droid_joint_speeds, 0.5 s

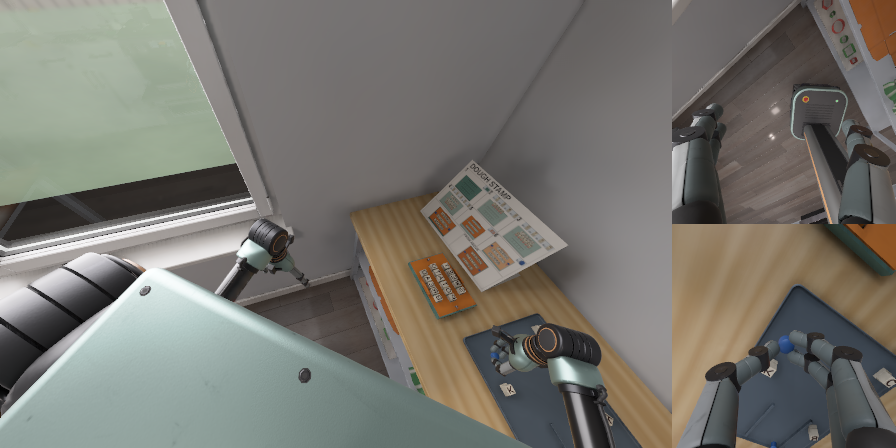R joints -11 29 102 29 -89 21, 361 -375 96, 0 1 -100, 96 -27 0, 8, tips 0 -13 145, 12 14 146, -12 11 146. L joints -17 17 122 17 -104 99, 322 290 154, 0 0 -100, 0 -100 0, 126, tips 0 75 145, 12 -74 147, -12 -74 147. Torso joints 892. Base. Camera 119 28 844, 54 23 -81, 39 -92 0

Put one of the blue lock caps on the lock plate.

[0.57, -0.59, -0.45, -0.59, -0.17, 0.62, 1.00, 0.000, 0.000, 0.000, 0.000, 0.000, 0.000, 0.000, 0.000, -0.001, 0.00, 0.00, 0.00, 0.00, 0.00, 0.00, 0.00, 0.000, 0.000, 0.000, 0.000, 0.000, 0.000, 0.000, 0.000, 0.000, 0.000, 0.000, 0.000, 0.000]
